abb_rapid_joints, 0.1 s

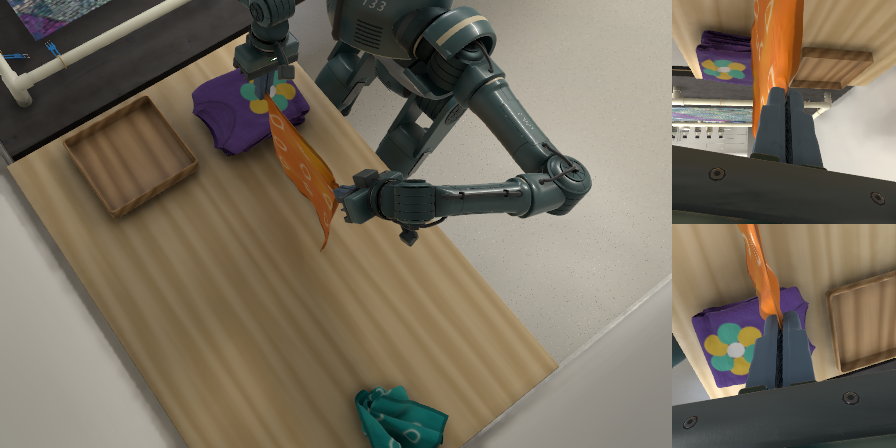R joints 108 9 -78 100 -81 98 4, 373 50 1096, 19 6 -98, 98 -1 19, 2. L joints 109 88 -89 110 131 -83 113, 377 307 1090, 13 -65 -75, 98 0 18, 2. Torso joints 361. Base. Camera 789 751 2298, -28 -30 -91, -80 60 4
T_ROB_R: MoveAbsJ [108.4,8.6,-77.9,100.1,-80.6,98.3,3.9], vmax, fine, tool0;
T_ROB_R: g_MoveTo 1.7;
T_ROB_L: MoveAbsJ [108.8,87.5,-88.7,109.7,131.1,-82.7,113.0], vmax, fine, tool0;
T_ROB_L: g_MoveTo 1.8;
Set_torso [360.7];
Set_base [0.0,0.0,0.0];

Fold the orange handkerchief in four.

T_ROB_R: MoveAbsJ [107.6,8.7,-78.4,100.3,-80.8,98.1,3.8], vmax, fine, tool0;
T_ROB_R: g_MoveTo 0.0;
T_ROB_L: MoveAbsJ [108.2,87.5,-89.0,110.2,130.2,-82.5,113.1], vmax, fine, tool0;
T_ROB_L: g_MoveTo 0.0;
